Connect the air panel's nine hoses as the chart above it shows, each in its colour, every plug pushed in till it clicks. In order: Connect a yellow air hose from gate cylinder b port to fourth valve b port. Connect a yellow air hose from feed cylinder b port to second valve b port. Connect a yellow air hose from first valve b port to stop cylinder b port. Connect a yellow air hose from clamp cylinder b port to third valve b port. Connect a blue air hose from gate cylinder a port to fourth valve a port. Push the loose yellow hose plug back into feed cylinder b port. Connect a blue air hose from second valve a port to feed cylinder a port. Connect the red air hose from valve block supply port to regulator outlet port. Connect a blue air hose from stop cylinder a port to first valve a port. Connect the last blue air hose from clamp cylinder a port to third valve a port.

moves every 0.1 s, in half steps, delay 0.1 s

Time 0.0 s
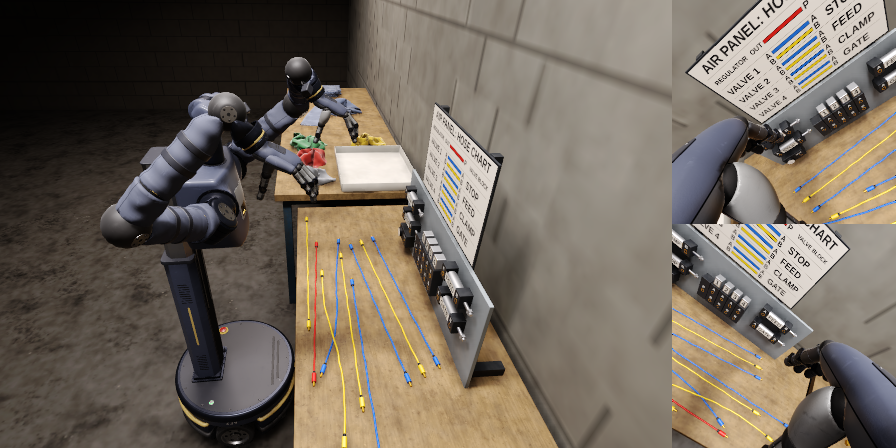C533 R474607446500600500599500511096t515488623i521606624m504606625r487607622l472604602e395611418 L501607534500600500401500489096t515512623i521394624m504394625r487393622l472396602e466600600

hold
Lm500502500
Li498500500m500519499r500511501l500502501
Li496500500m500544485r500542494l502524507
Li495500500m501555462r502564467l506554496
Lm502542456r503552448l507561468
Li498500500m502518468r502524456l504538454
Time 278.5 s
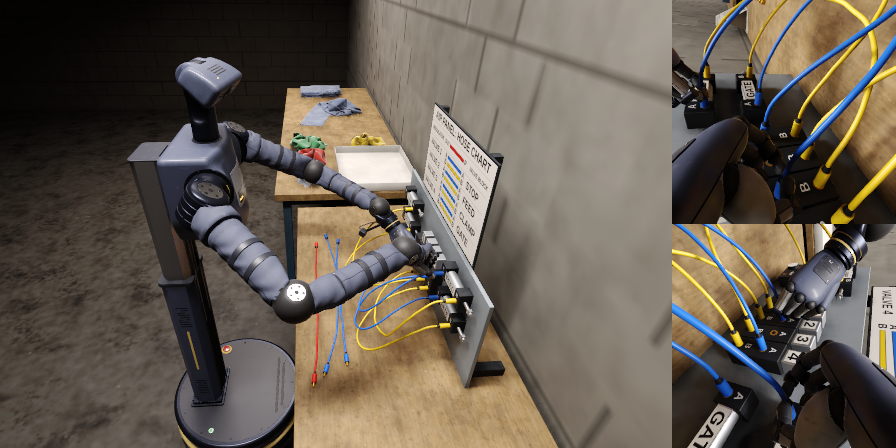C533 R575687471570571496495510599000t517536606i520556609m506544565r490541558l479540553e481651404 L572708515569572503496500600000t521464607i519445607m506456565r490459558l478459552e483661592

R472466501t501492501i499510499m500500506r500499504 L473466498t497508502i499490501r500501506
R456446501t500491502i498510501m500500502 L456444497t498509502i499491501m500500502r500500504
R442442498t500497500i499504501m500499503r500500502l500500502 L443442500500498500500t499504499i499497500m500499504r500500502
R424468488501506502500i499500500r500500502 L426464511500492500500t500500499l500500501
R412498480501516502500r500500502 L412490525499486503500r500500501
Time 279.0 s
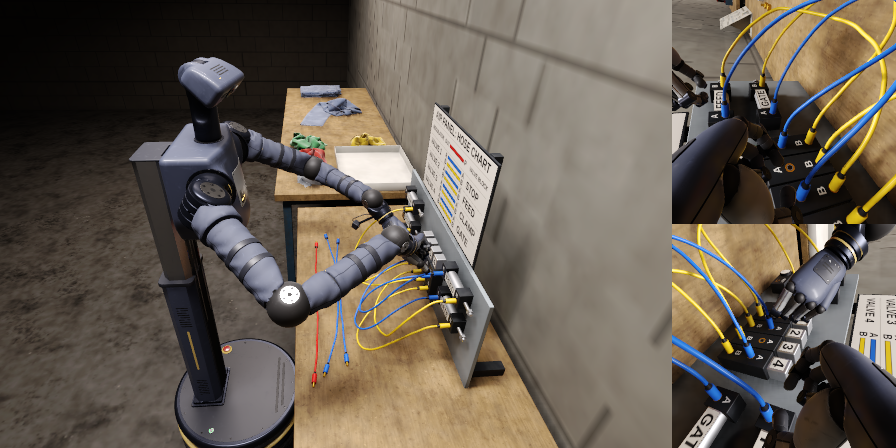C533 R565676471570571496495510599011t518528607i518566608m506543573r490540564l478539558e474647396 L562698515570572503495500600012t517472607i517435608m506457573r490460565l479461559e478662601

R411518475503526501500r500500502l501500501 L409504540498476501500m500500501
R416524472503532498500 L415510549498468501500
R422532469503534501500 L421514554498464501500
R428536467503536501500 L429518556501462502500
R435538468503538501500 L434522557501462502500
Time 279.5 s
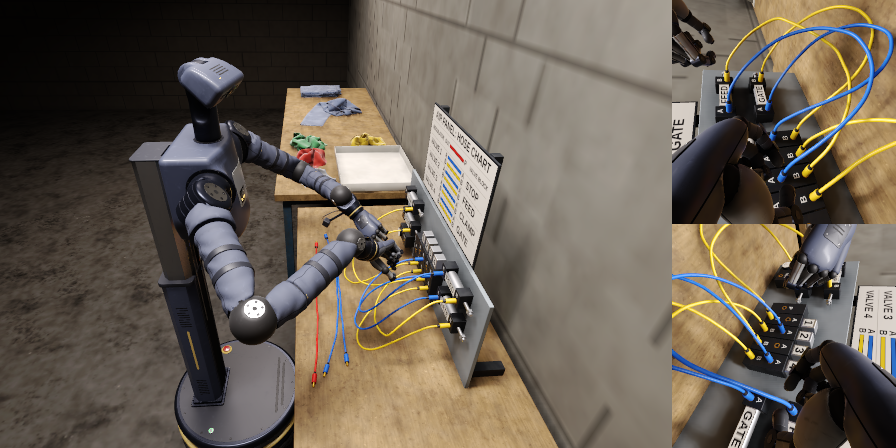C533 R542682462567571479522508597010t518529607i517565608m506543574r490540566l479539560e457647385 L539699528566573520470502595010t517471607i517435608m506456574r490460566l479461559e462674611

R439538467503538501500 L437524558499464503500
R441540466503536501500 L438524560498464501500
R442540468503536498500 L438526560501464502500e445522518
R442542468503536498500 L442526558501462502500e448518516
R445542468503538501500 L444526558501462502500
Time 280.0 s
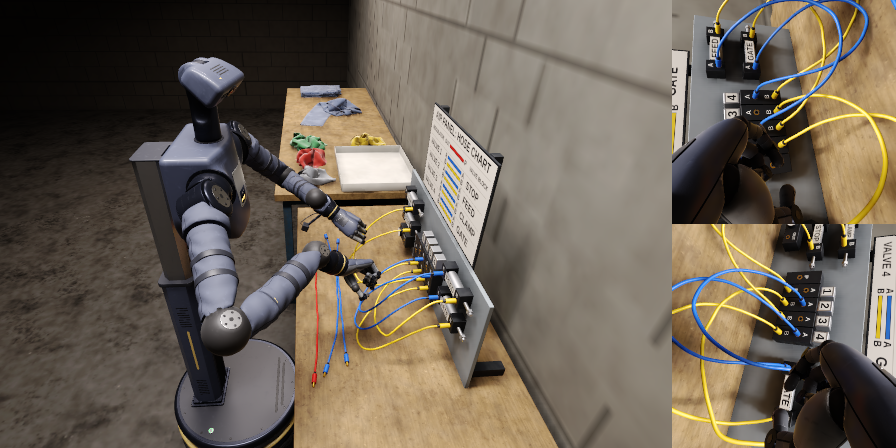C533 R525693453557572461553504585010t518529607i517565608m506543574r490540566l479539560e446649381 L522705544555574539440502580010t517471607i517435608m506456574r490460566l479461559e446680617

R448542466503538501500 L446528560499464503500
R449544468503536501500 L447530559499464503500
R449546468502536499500e482518502 L447532559501464502500
R450546470502536499500 L449530558501464502500
R452546469503538501500 L452532559501464502500
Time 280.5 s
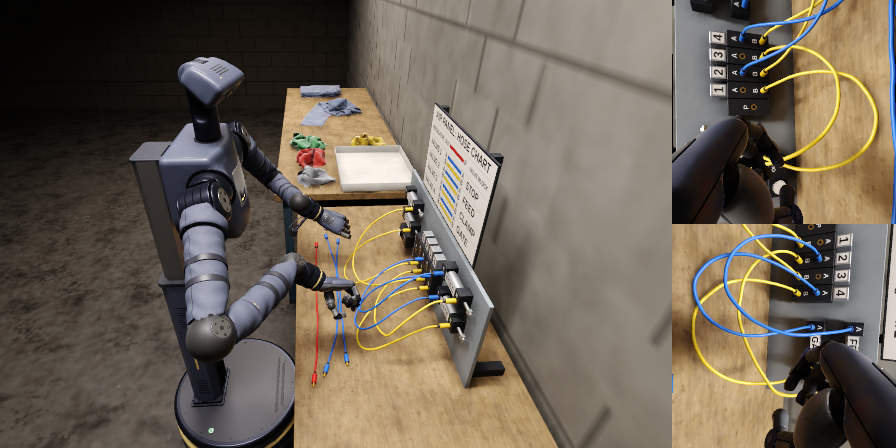C533 R511705443542573446578502562010t518529607i517565608m506543574r490540566l479539560e440654381 L507713560538575554417502556010t517471607i517435608m506456574r490460566l479461559e432683620

R454548468503538501500 L453532557500464500500
R455550469503536501500 L454534555498464501500
R456552471502536499500 L454534555499464503500
R457554473502536499500 L457536555501464502500e468500506
R460556471501536502500 L459540552501464502500e472500504
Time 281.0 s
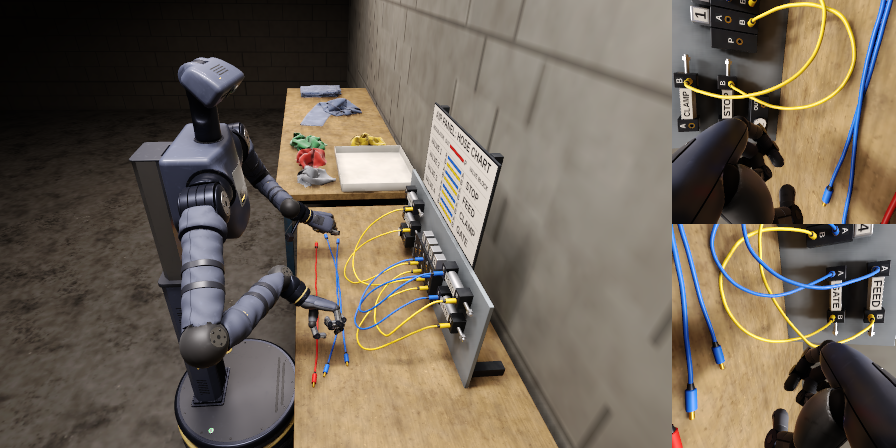C533 R498718434522575437595500532010t518529607i517565608m506543574r490540566l479539560e435662384 L493722576518576562403501526010t517471607i517435608m506456574r490460566l479461559e420684622

R464556473501536502500 L462544549499464503500
R467558478503534501500 L468546543499466503500
R476554484503526501500 L477544531500476500500
R486544490502516499500 L486538518500486500500
R494526494 L493522507
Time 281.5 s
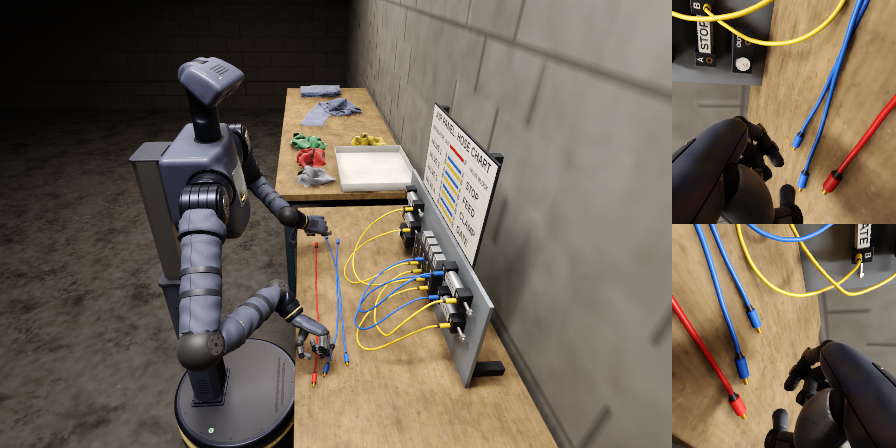C533 R489733428503576436600500504010t518529607i517565608m506543574r490540566l479539560e431670389 L484733587499577564400500498010t517471607i517435608m506456574r490460566l479461559e414685621

L498508501500498500500
hold
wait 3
L501500502
R503500501
hold
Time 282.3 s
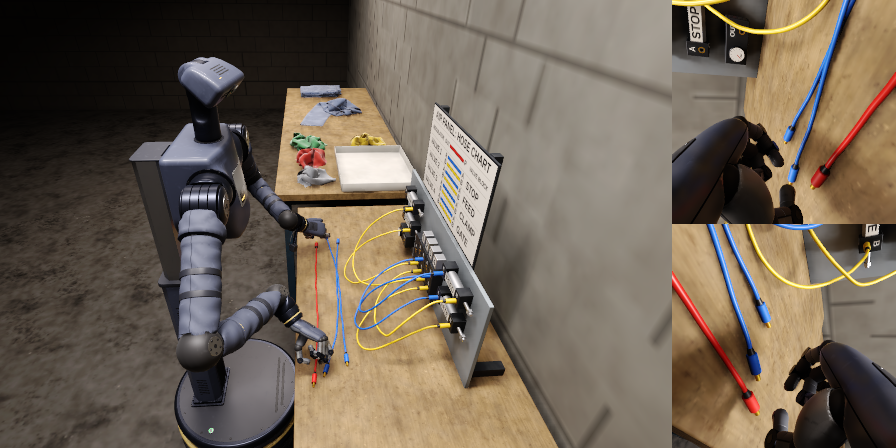C533 R488735428502577436600500503010t518529607i517565608m506543574r490540566l479539560e431670389 L484735588498577564400500496010t517471607i517435608m506456574r490460566l479461559e414685621

hold
R499504498498500501500 L500504500
R497524488496506500500t500502499i500498499 L498524504503500501500
R498546478493510500500t500507497i501494497m500500498r500500498l500500498e503518512 L494546506506500501500
R498550482493510500500t500502499i500498499m500501500r499500500l500500499 L493550504507502500500
